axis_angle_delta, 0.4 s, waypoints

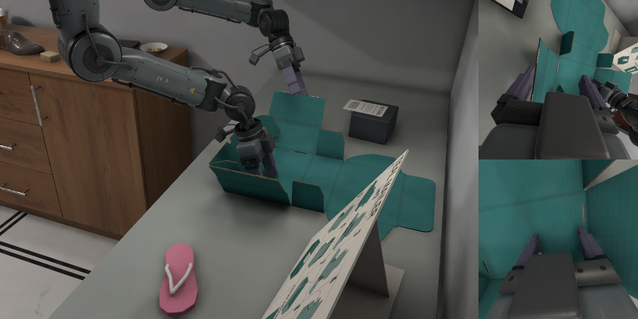R 366 -28 19, 35 -5 -94, -15 -99 0, 75. L 414 240 144, 43 -49 -76, -16 -87 47, 90. Base. Camera 478 -994 670, -16 84 -52, 98 19 0

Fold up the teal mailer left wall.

right position: -0.7 -0.5 -1.6; rotation: 0.04 0.74 0.67 0.9
left position: -0.8 -3.7 0.7; rotation: -0.01 -0.87 0.49 3.1; gripper: 5.0
base: 0.0 0.0 0.0
